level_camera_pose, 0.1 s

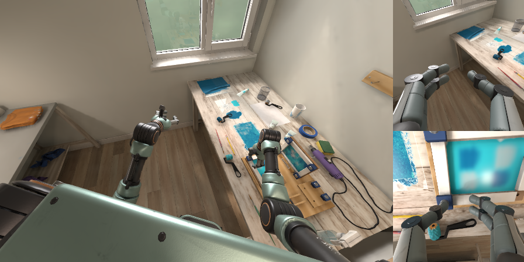R 335 722 339, 1 100 -3, 26 -3 -96, 38, tips 0 -28 145, 12 28 147, -12 28 147. L -141 492 482, 16 49 86, 95 17 -27, 34, tips 0 26 145, 12 -25 146, -12 -25 146. Base. Head 14 52. Camera 787, 0 79 61, 100 0 0
R584681335501600497526497404038t500500500i500500500m500500500 L465623370516549586595517473034t500500500i500500500m500500500 B500500500 E500500

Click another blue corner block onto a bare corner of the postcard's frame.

R584684334501600496526496404039t500498501 Li500499500
